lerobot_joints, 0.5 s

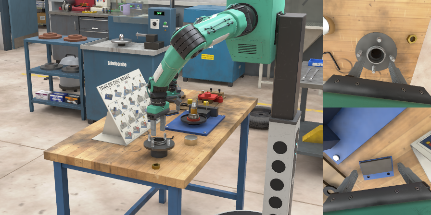R joints 73 23 -122 87 72 -53 -77, 521 -113 15, -1 -1 -100, 46 89 -1, 104. L joints 72 82 -117 121 60 -54 40, 349 435 110, 0 0 -100, 16 99 0, 61. Torso joints 878. Base. Camera -408 2125 806, 38 -87 -30, -92 -40 0
{"right_j1.pos": 73.1, "right_j2.pos": 22.7, "right_j3.pos": -121.6, "right_j4.pos": 87.4, "right_j5.pos": 72.4, "right_j6.pos": -52.8, "right_j7.pos": -77.3, "right_grip.pos": 95, "left_j1.pos": 72.1, "left_j2.pos": 82.1, "left_j3.pos": -116.9, "left_j4.pos": 120.7, "left_j5.pos": 60.4, "left_j6.pos": -54.4, "left_j7.pos": 40.1, "left_grip.pos": 56, "t1.pos": 877.9, "forward.pos": 0.0, "left.pos": 0.0, "turn_left.pos": 0.0}

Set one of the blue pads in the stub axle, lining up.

{"right_j1.pos": 72.5, "right_j2.pos": 22.5, "right_j3.pos": -121.7, "right_j4.pos": 86.8, "right_j5.pos": 71.7, "right_j6.pos": -52.3, "right_j7.pos": -77.6, "right_grip.pos": 58, "left_j1.pos": 72.1, "left_j2.pos": 82.1, "left_j3.pos": -116.9, "left_j4.pos": 120.7, "left_j5.pos": 60.4, "left_j6.pos": -54.4, "left_j7.pos": 40.1, "left_grip.pos": 56, "t1.pos": 877.9, "forward.pos": 0.1, "left.pos": 0.1, "turn_left.pos": 0.0}
